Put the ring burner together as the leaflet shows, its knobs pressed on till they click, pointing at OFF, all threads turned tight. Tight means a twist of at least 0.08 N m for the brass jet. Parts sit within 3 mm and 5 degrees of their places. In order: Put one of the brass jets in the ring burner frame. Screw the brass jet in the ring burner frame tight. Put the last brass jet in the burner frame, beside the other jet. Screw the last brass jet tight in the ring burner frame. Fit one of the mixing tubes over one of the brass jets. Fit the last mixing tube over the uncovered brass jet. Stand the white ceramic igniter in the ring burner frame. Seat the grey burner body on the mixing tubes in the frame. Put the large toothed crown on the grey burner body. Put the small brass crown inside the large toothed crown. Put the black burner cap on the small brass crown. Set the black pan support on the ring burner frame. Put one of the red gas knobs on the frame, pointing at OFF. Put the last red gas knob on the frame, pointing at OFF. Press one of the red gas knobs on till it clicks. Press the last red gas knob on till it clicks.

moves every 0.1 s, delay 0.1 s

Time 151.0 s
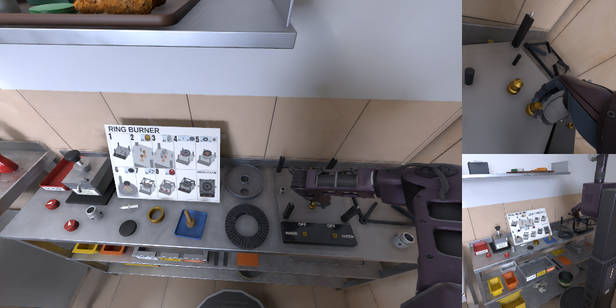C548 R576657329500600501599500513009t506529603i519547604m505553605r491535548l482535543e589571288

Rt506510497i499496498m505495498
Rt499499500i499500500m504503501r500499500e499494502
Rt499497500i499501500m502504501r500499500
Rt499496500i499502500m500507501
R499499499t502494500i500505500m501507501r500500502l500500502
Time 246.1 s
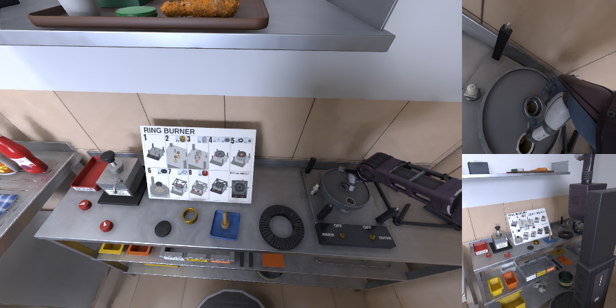C548 R608647341499599483542515589032t512508592i513571592m506536562r491534556l482533550e605568268

R499490499
R499495499
hold
hold
hold
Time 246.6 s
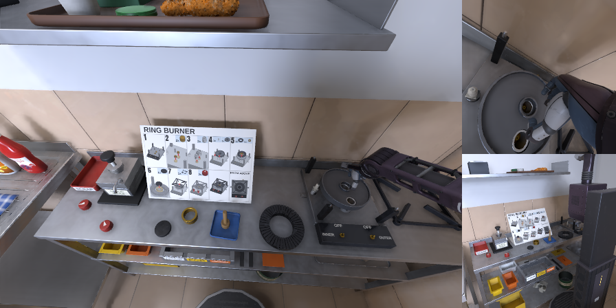C548 R608643341499599483542516589032t512508592i513571592m506536562r491534556l482533550e606566267

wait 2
R499505499505500500500
R499511498511500499500
R498516496513500499500
R498517496512500500500
R498516497
R498515499504500500500
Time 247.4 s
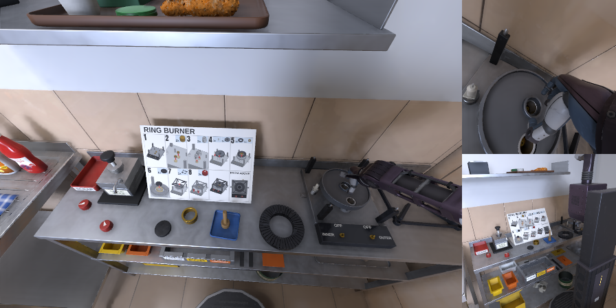C548 R608648341500600497543503590032t512508592i513571592m506536562r491534556l482533550e607569264

R498509500
hold
hold
Rt501504498i500495499
Rt501505498
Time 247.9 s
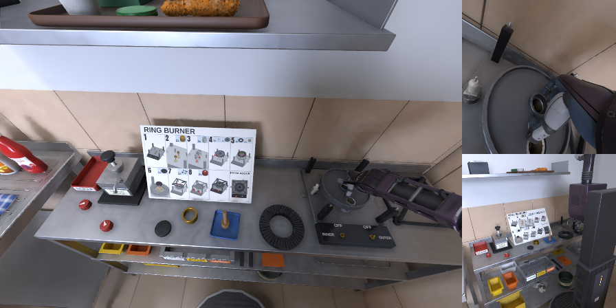C548 R608652341500600500543500590032t512508592i513570592m506536562r491534556l482533550e607571264

Rt501504499
R499500499t501505500i500502500
hold
hold
Rt500501499i501495499
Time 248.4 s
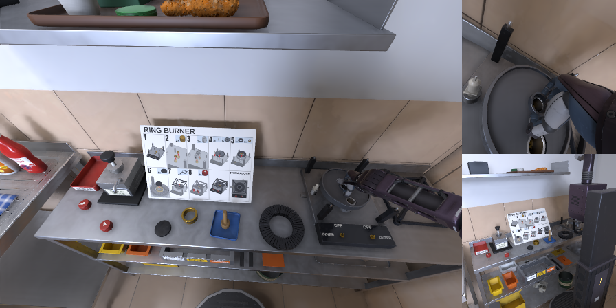C548 R608652341500600500543500590025t514515591i513569591m506536562r491534556l482533550e607571264

Rt500509498i502486497m500500498r500500498l501501499
Rt501517495i503479493m500500497l501500498
Rt501519494i503480492r500500497
Rt502520493i504480492m500500497l501500498
R499499499500500500500t502520493m500500497r500500498l501500498
Rr500500498
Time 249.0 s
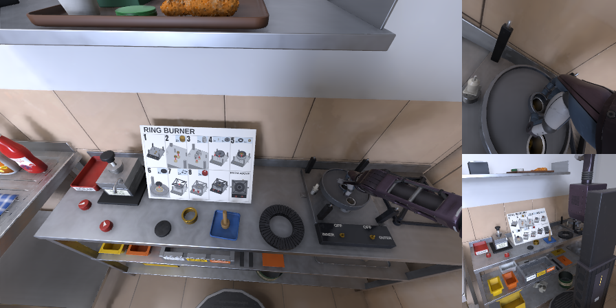C548 R608652341500600500543500590022t514516591i513566591m506536560r492534553l482533548e607571263

R498499500m500500497r500500498l500500498
hold
Rm500500497r500500498l500500498
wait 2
R499499500500501500500m500501499r500501498l500501499
R499499500500503500500
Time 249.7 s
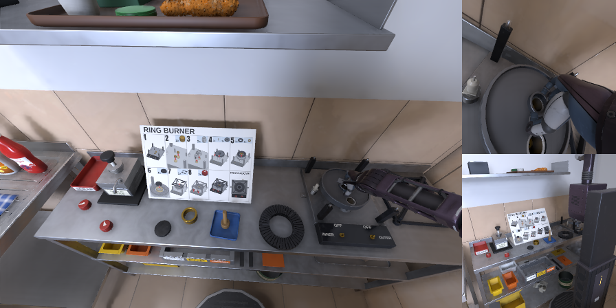C548 R608652341500600500543500590022t514516591i515566591m506536554r492534550l482533544e607571264

R500499501500504500500
R500498501500503499500
R500498500501502499500
R500499500t502521492r500501499l500501500
hold
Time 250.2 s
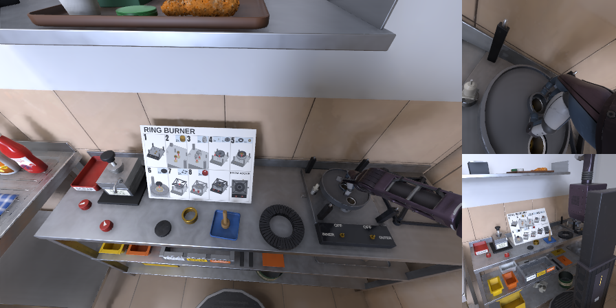C548 R608652341500600500547500588023t513516591i515565591m506537553r492535548l482534543e607572264

R500499500500500500500
hold
hold
hold
R500498500500502500500t504530486i503474486
R501497500500504500500t505532484i504472484r499501499
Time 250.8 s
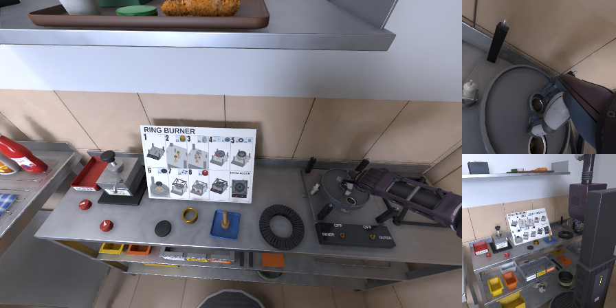C548 R608652341500600500547500588023t513516591i515565591m506537553r492535547l482535543e607572264

R501497500500505500500t505534482i504470483
R501497500501505499500t505533481i504470482
R500498499501504499500t506533481
R500498499
hold
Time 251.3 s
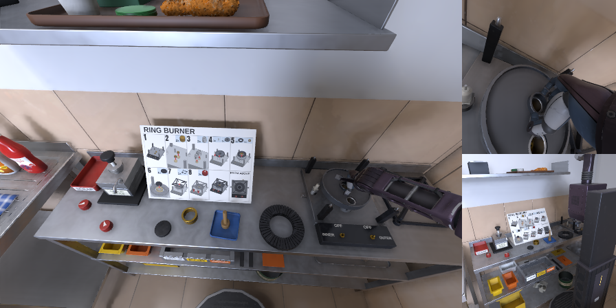C548 R609652341500600500553500585022t513517592i514566591m506537553r491536547l482535543e606572264

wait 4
R498498499
hold
hold
hold
R498498499
R498499499
hold
R498499499500500500500
hold
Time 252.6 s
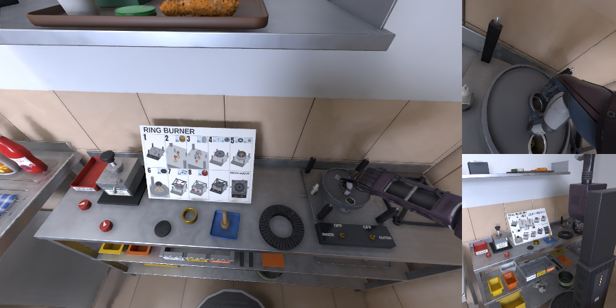C548 R609652341500600500553500585022t514518591i514567591m506537553r491536547l482535543e606572264

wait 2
Rt503518493i503481494
Rt500499500i500499500
Rt500498500i500502500
Rt499496500i499504502
Rt498491501i499506505m500499502r500500501l500500501
Rt499491501i499506506m500500505r501497503l500499503
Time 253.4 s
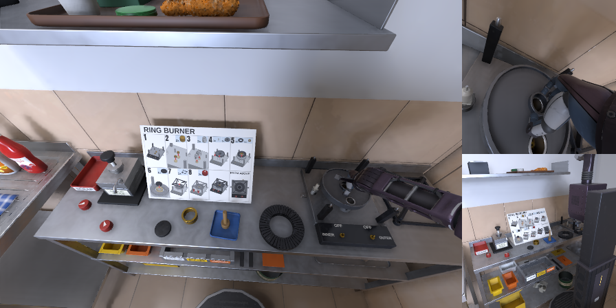C548 R608652341500600500553500585026t513515591i513570592m506537553r491536547l482535543e606572264

Rt499494500i499506505m500499506r500499504l500499502
Rt500499500i499506504m500500505r500498504l501499504
Ri499506502m500500504r500500505l500500503
Rm500500503
R501504500i499507501
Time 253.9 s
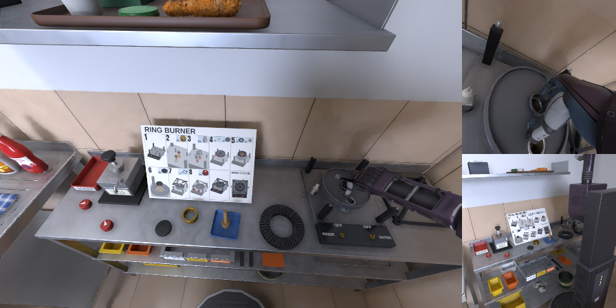C548 R609651342500600501553499585033t512508592i513572597m506537561r492534553l482534548e607572265

Rr500500502l500500501
R500500500i499507500
R500493499i500506500
R500488500l501499501
R499484500i500496497
R498487499i500492495
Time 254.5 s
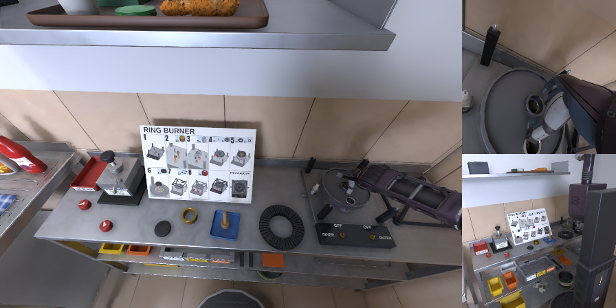C548 R609648341500600500553500585037t512508592i512579597m506536562r492534556l482533549e607571263

hold
hold
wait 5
Ri500500501
Rt501497506i500504507
Rt502490510i500511511
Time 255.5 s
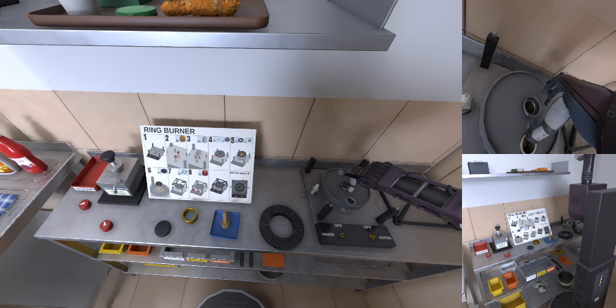C548 R609646341500600500553500585033t513508592i512571593m506536562r492534556l482533550e608569262

Rt501485510i501515509
Rt502485505i501511504
Rt500491502i501506501
Rt498496500
Ri500501500
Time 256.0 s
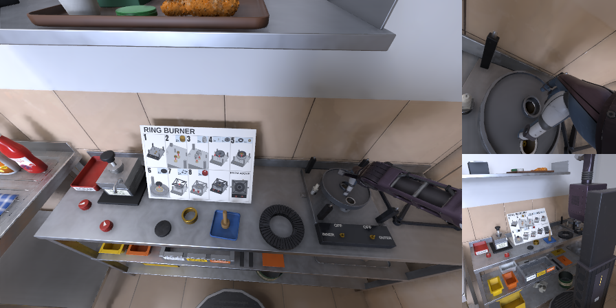C548 R609646341500600500553500585059t515491603i513588604m506536562r492534556l482533550e608569262

hold
R496496498499496499500t500504501i500496501
R492490495497489499500t500501500i500499500
R487485492495483498500t500501500i500499500
R485483490494480498500
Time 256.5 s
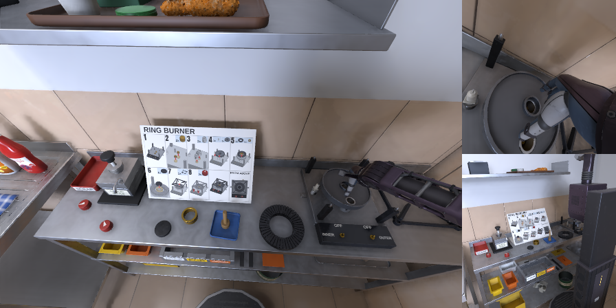C548 R607644340501600497546502589057t513492604i513587604m506536562r492534556l482533550e608568262

R483484489494479498500t500501501i500499501
R482487488494479499500
R480490487495478500500t500502501i500498501e504489494
R479493487495479500500
R478495486495479500500t500503501i500494502
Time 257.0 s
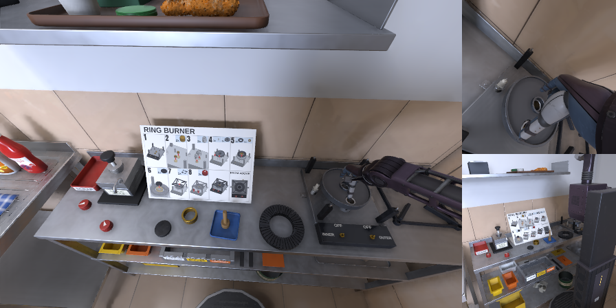C548 R599638335506599490514509599055t513493604i513586605m506536562r492534556l482533550e611563258

R478497485495479500500t500517503i500480503m500500499r500500498l500500499
R477498484496478501500t500506501i500494501m499500500r500500499l500500501
R477499484496478502500t501523501i501479501m500500498r500500498l500500499
R477500483497478502500t500498499i500504499m500500501r500500501l500500501
R476500484497479502500t501517499i501483499m500500499r500500499l500500499
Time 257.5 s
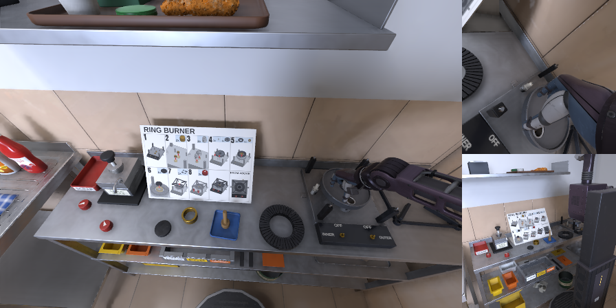C548 R590636328509599486482516597036t513506607i513572608m505536561r492534554l482533550e612561255

R476499484498478502500t499493499i499508499m500500501r500500501l500500501
R476499484498478502500t500513498i500488498m500500499r500500499l500500499
R476500483499478503500t499494498i499507498m500500501r500500501l500500501
R476501482500479504500t500487498i500513498
R476501482501479505500t500485499i500516499
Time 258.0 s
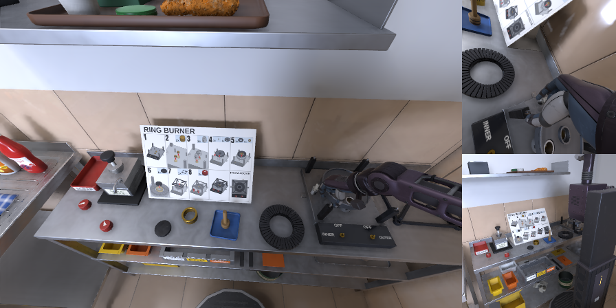C548 R578637320511599487446517583024t513514605i513565606m505536561r492534555l482533550e612561253

R476502483502479505500i500509499
R476504483502479505500t500498500i500501500
R476506482502479506500
R477509483503479507500t500505500i500495500
R478514483504480508500t501519500i501482500m500500499r500500499l501500498
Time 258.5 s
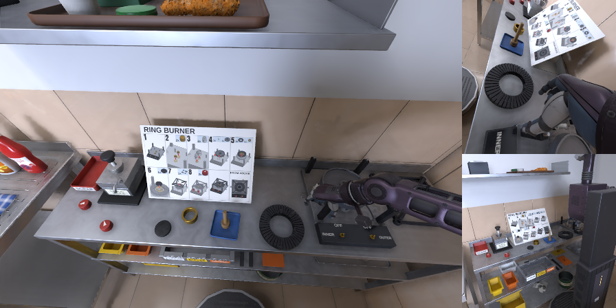C548 R569638313507599492423510562043t513501605i513577606m505536562r492534555l482533550e613562252

R480523485505481509500t500504500i500496500m500500501r500500501l501500500
R485534488507482510500t501516498i501485498m500500499r500500499l500500499
R490540492507485510500t499494500i499506500m500500501r500500501l500500501
R494539495506490508500
R497528497504495505500i499509500e494518506
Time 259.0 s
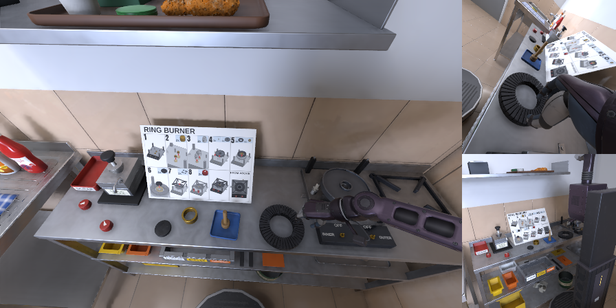C548 R560652307491600502407491535025t513513605i513566606m505536562r492534555l482533550e611570254

R498515498
R498504499501499500500
hold
R499499500
hold
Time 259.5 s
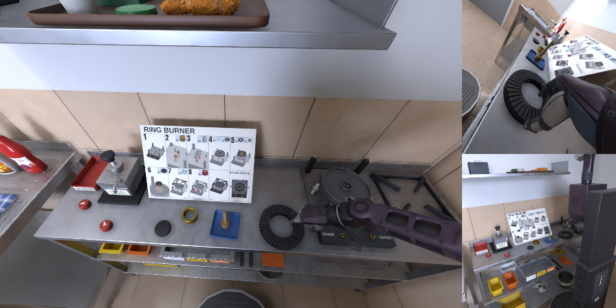C548 R559658307488599504406488532035t512507605i513572605m505536563r492534556l482533550e610574255

hold
hold
R499509500
R499518500
R499523500
R499521500
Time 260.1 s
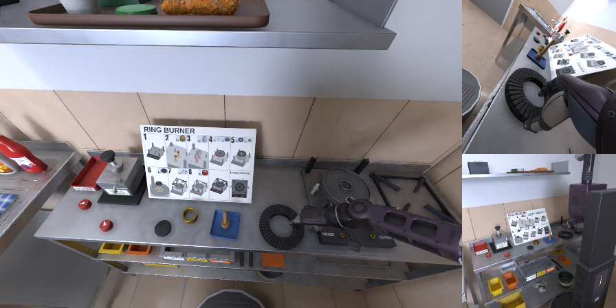C548 R560661307488599504406488532035t512507605i513572605m505536563r492534556l482533550e609576256

R499514499
hold
hold
Rt500503499i500495500
hold
